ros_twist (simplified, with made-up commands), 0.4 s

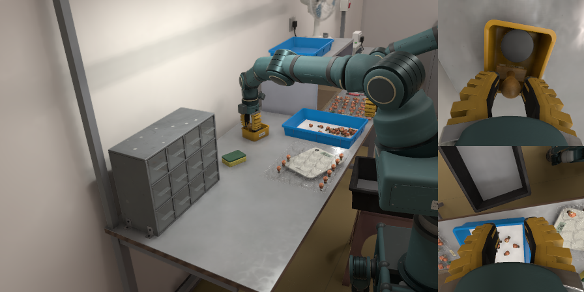R 507 187 159, 0 0 -100, -97 26 0, 37. L 528 654 60, 0 0 -100, -53 -85 0, 33. Camera -941 292 741, 84 29 -45, 30 -95 -7

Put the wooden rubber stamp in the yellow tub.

right_twist: {linear: {x: 0.000, y: 0.000, z: 0.000}, angular: {x: 0.00, y: 0.00, z: 0.00}}
right_gripper: {position: 0.036}
left_twist: {linear: {x: -0.004, y: -0.003, z: 0.086}, angular: {x: 0.00, y: 0.00, z: 0.00}}
left_gripper: {position: 0.032}
